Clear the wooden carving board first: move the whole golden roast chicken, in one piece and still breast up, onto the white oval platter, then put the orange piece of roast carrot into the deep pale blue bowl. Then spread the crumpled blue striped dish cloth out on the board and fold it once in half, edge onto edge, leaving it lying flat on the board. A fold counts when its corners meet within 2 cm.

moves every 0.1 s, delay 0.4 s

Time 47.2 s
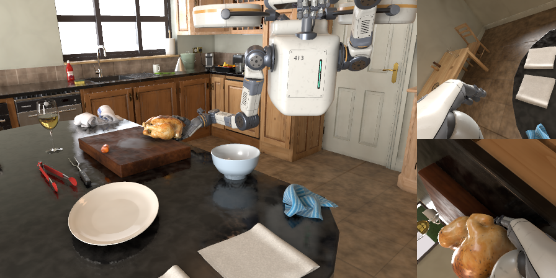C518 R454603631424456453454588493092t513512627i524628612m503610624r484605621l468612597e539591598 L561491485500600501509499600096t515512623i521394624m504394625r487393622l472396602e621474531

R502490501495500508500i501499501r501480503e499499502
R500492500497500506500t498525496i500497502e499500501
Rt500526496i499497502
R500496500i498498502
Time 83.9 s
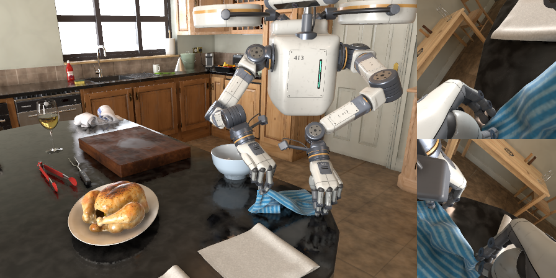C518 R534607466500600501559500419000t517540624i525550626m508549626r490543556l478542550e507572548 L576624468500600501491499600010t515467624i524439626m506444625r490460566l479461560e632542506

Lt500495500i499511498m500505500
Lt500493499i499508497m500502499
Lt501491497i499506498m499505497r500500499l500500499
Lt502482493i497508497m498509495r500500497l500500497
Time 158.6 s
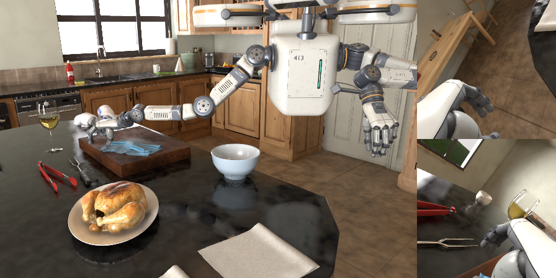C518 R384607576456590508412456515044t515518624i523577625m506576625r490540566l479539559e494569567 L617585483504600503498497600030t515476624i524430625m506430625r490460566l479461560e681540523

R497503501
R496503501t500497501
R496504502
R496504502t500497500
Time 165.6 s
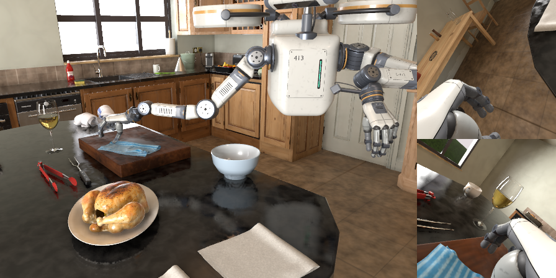C518 R388606597457590508412456516045t515517625i523577625m506576625r490540566l479539559e497575579 L617585483504600503498497600030t515476624i524430625m506430625r490460566l479461560e681540523

R500500503
R501498503
R501495501
R500492500
R500489499
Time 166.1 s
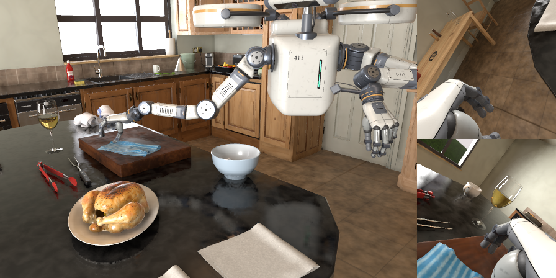C518 R389606598457590508412456516045t515517625i523577625m506576625r490540566l479539559e497575579 L617585483504600503498497600030t515476624i524430625m506430625r490460566l479461560e681540523

R503485496
R506483492
R509486489
R509491487
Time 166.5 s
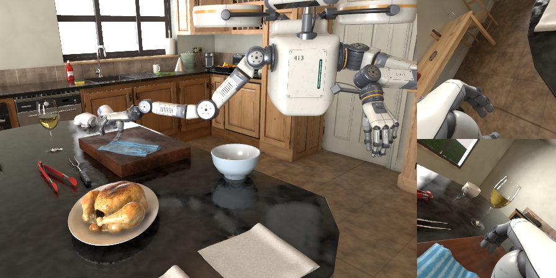C518 R389604598457590508412456516045t515517625i523577625m506576625r490540566l479539559e497575579 L617585483504600503498497600030t515476624i524430625m506430625r490460566l479461560e681540523

R505495491
R502498497
hold
hold
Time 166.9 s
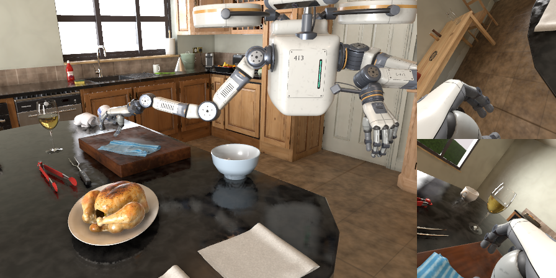C518 R392598595457590508412456516045t515517625i523577625m506576625r490540566l479539559e500577575 L617585483504600503498497600030t515476624i524430625m506430625r490460566l479461560e681540523

R509501495500499498500
R520501489500497496500
R531501484499496494500
R539501480499495492500
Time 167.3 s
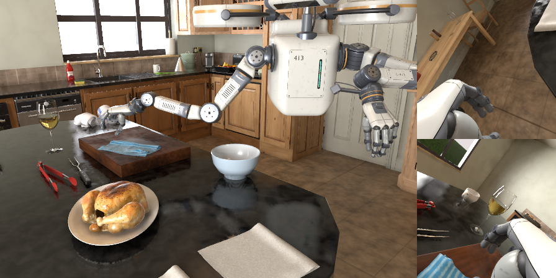C518 R393597593457590508411456515045t515517625i523577625m506576625r490540566l479539559e500577574 L616585483504600503498497600030t515476624i524430625m506430625r490460566l479461560e681540523

R542502477499494491500
R544502476499494491500
R543502476499494491500
R541502478499494491500
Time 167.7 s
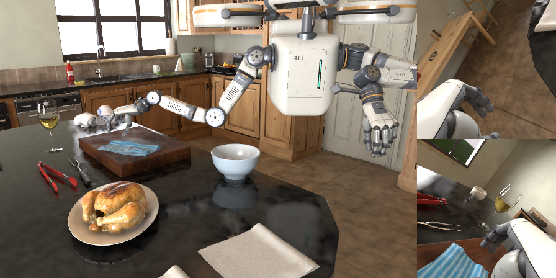C518 R405597586464593505408464511045t515517625i523577625m506576625r490540566l479539559e508582571 L617585483504600503498497600030t515476624i524430625m506430625r490460566l479461560e681540523

R533502482500495492500
R524501487500497494500
R512501493
hold
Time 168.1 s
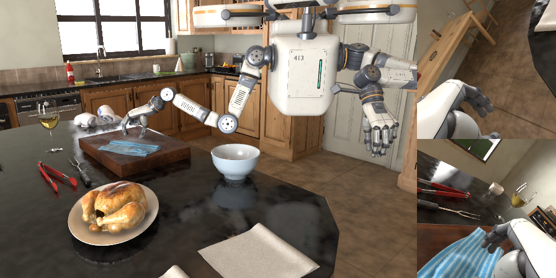C518 R424598576476597501403476503045t515517625i523577625m506576625r490540566l479539559e519587566 L617585483504600503498497600030t515476624i524430625m506430625r490460566l479461560e681540523

R500500500
hold
R500500499500499500500
R498502494500495500500
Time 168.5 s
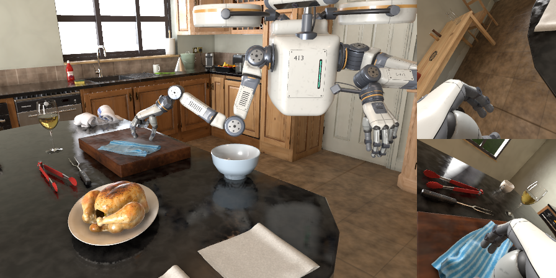C518 R431599573481598501402481501045t515517625i523577625m506576625r490540566l479539559e523588565 L617585483504600503498497600030t515476624i524430625m506430625r490460566l479461560e681540523

R497505488500491500500
R496506484499488501500
R495506482499487501500
R495505483500488501500
R497504486500490501500
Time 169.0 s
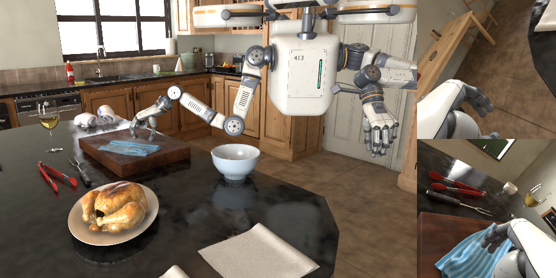C518 R430600569481598499402481491045t515517625i523577625m506576625r490540566l479539559e522588566 L617585483504600503498497600030t515476624i524430625m506430625r490460566l479461560e681540523

R499503492
R499501497
R500500500500499500500
hold
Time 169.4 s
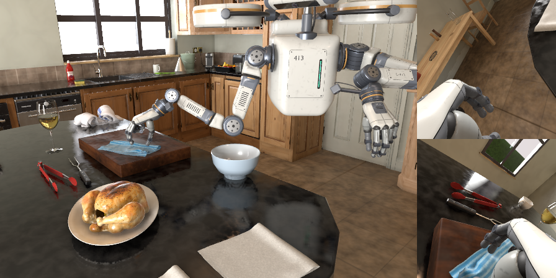C518 R429602562480598495405479476045t515517625i523577625m506576625r490540566l479539559e521588568 L617585483504600503498497600030t515476624i524430625m506430625r490460566l479461560e681540523

R500500500
hold
R498503498
R497506497
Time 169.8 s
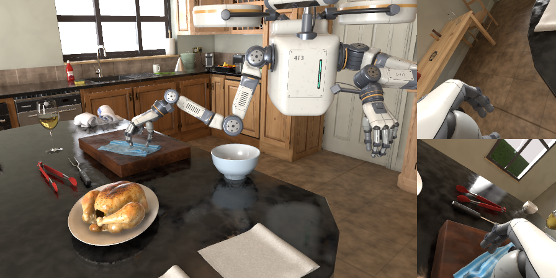C518 R429602562480598495406479474045t515517625i523577625m506576625r490540566l479539559e521588569 L617585483504600503498497600030t515476624i524430625m506430625r490460566l479461560e681540523

R497507495
R499507494
R500506494
R500506495
R499506495
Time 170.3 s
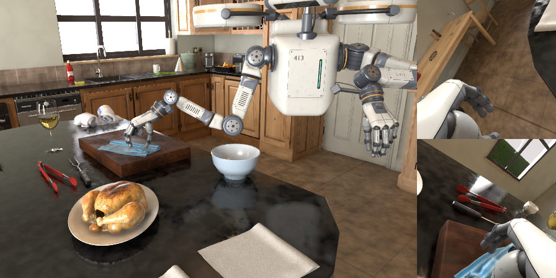C518 R428604561480598495406479474045t515517625i523577625m506576625r490540566l479539559e521588568 L617585483504600503498497600030t515476624i524430625m506430625r490460566l479461560e681540523

R499506495
R500505496
R500504498
R500503499
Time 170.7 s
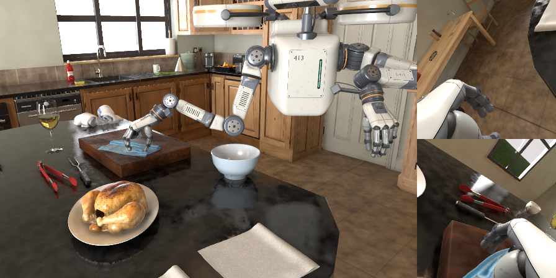C518 R427607558480598495406479475045t515517625i523577625m506576625r490540566l479539559e522588567 L617585483504600503498497600030t515476624i524430625m506430625r490460566l479461560e681540523

hold
R500501500
R500501500t501500500
hold
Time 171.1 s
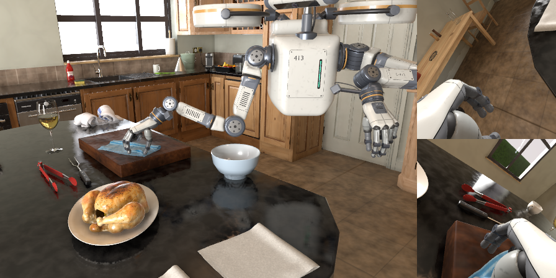C518 R427609557480598495406479475045t515517625i523577625m506576625r490540566l479539559e523588567 L617585483504600503498497600030t515476624i524430625m506430625r490460566l479461560e681540523

hold
R500502499t501500500
R500503499
R500503498e501500495
R499504498t501500500
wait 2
Rt502500500
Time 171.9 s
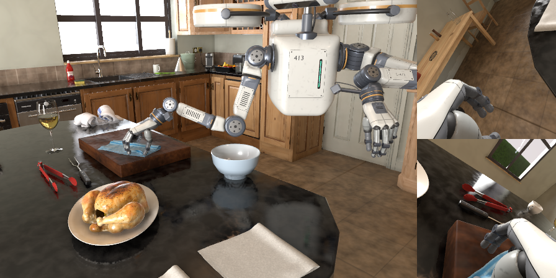C518 R427609557480598495406479475044t515517624i523577625m506576625r490540566l479539559e523588566 L617585483504600503498497600030t515476624i524430625m506430625r490460566l479461560e681540523

R500503499
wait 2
R500500499
R500496499
R500491500
R500487501
R500485503t499500500
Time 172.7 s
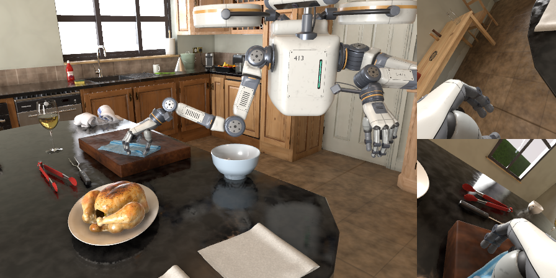C518 R427609556480598495405480474044t515518624i523577625m506576625r490540566l479539559e522588565 L617585483504600503498497600030t515476624i524430625m506430625r490460566l479461560e681540523

R500485507
R500488511
R500491512
R500496508
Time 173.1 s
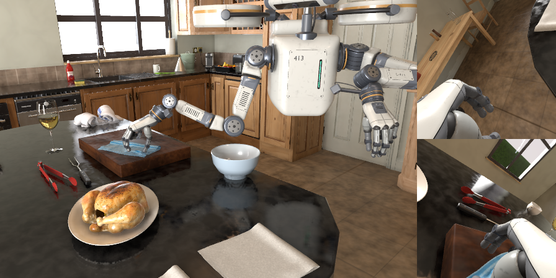C518 R427604557480598495406479475044t516517624i523577625m506576625r490540566l479539559e521588565 L617585483504600503498497600030t515476624i524430625m506430625r490460566l479461560e681540523

hold
R500500500
hold
R500498499t500494500i500506500m500506500
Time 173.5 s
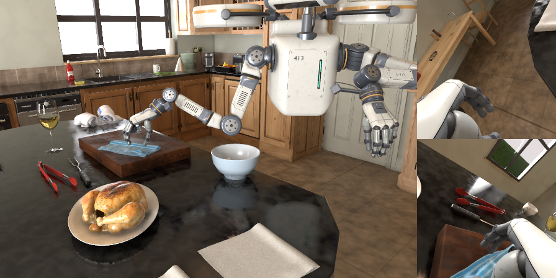C518 R427600561480598495406479475044t515518624i523577625m506576625r490540566l479539559e519587567 L617585483504600503498497600030t515476624i524430625m506430625r490460566l479461560e681540523

R502492497500499501500t500482500i500518500m500518500
R505484495500498501500t500478500i500521500m500522500
R511474491499496501500t500483500i500516500
R515467487499494501500
R522468482500489499500
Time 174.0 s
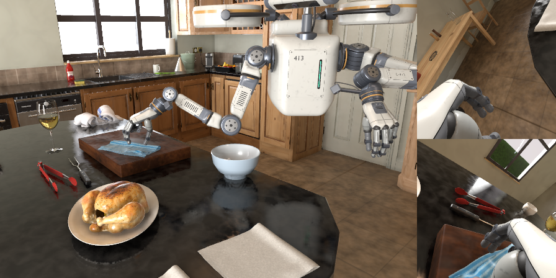C518 R428599561479598495406479474057t515511624i523583626m506583626r490540566l479539559e519587567 L616585483504600503498497600030t515476624i524430625m506430625r490460566l479461560e681540523

R528471478500485498500
R531473475499484498500
R532475475499484497500
R532477476500484497500
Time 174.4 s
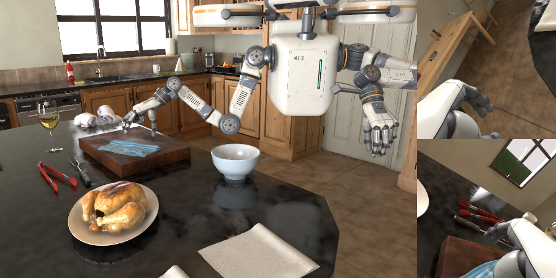C518 R434586555479598492409478465090t515494624i524600626m506599625r490540566l479539559e517586566 L617585483504600503498497600030t515476624i524430625m506430625r490460566l479461560e681540523

R529480478500485497500
R522484483499488498500
R515489488499492498500
R508494493
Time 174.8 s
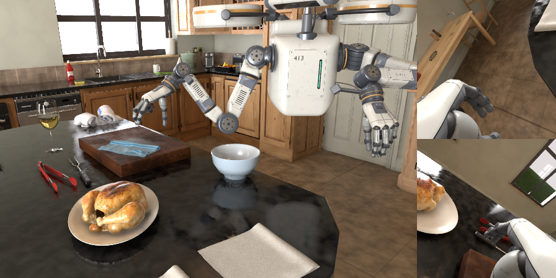C518 R449575544485598488419481444090t515494624i524600626m506599625r490540566l479539559e514585564 L617585483504600503498497600030t515476624i524430625m506430625r490460566l479461560e681540523

R503498498
hold
hold
hold
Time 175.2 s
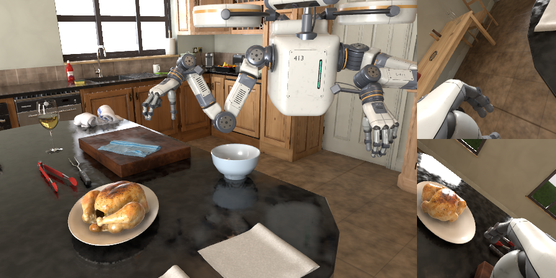C518 R456570539489598486426482435090t515494624i524600626m506599625r490540566l479539559e512583562 L617585483504600503498497600030t515476624i524430625m506430625r490460566l479461560e681540523

hold
hold
hold
hold
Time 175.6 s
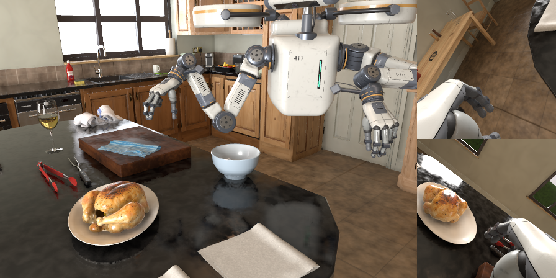C518 R456570539489598486426482435090t515494624i524600626m506599625r490540566l479539559e512583562 L617585483504600503498497600030t515476624i524430625m506430625r490460566l479461560e681540523

hold
hold
hold
hold
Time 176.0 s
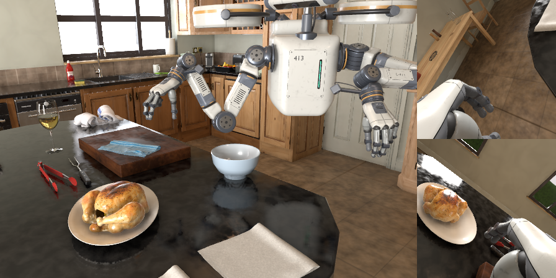C518 R456570539489598486426482435090t515494624i524600626m506599625r490540566l479539559e512583562 L617585483504600503498497600030t515476624i524430625m506430625r490460566l479461560e681540523

done
